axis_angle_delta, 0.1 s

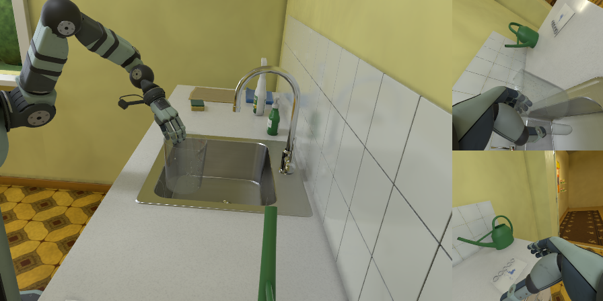R 465 -66 1218, 45 74 -50, 85 -53 -3, 81, tips 13 -10 103, 18 89 104, 3 90 105, -11 90 102. L 366 489 1071, 18 24 -95, -98 14 -16, 42, tips 12 -11 104, 18 -65 105, 4 -67 105, -10 -70 102. Camera 1163 -70 1487, -65 64 -42, 68 73 7

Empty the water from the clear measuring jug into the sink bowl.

right position: 0.0 0.0 0.0; rotation: 0.71 -0.70 0.12 0.1
left position: 5.6 -1.5 -0.1; rotation: -0.06 -0.58 -0.82 3.4; gripper: 2.7; thumb: 0.3 -3.6 -1.2; index: 0.0 2.0 -0.5; middle: 0.0 1.2 -0.3; ring: -0.1 0.6 0.0
